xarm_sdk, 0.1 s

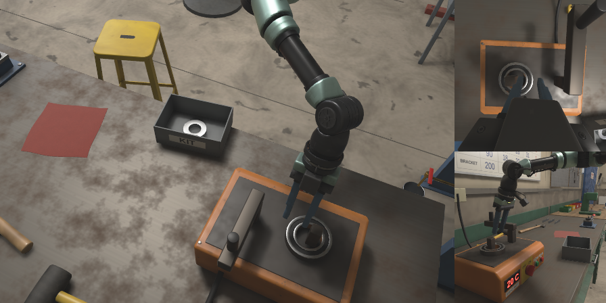R 399 416 195, 24 22 -94, 67 -74 0, 30. Camera 670 677 867, -23 -55 -80, -94 35 3
arm.set_servo_cartesian([398.8, 416.5, 195.4, 179.9, -19.1, 42.2])
arm.set_gripper_position(322)

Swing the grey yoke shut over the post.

arm.set_servo_cartesian([408.9, 419.6, 218.3, 178.9, -21.0, 34.7])
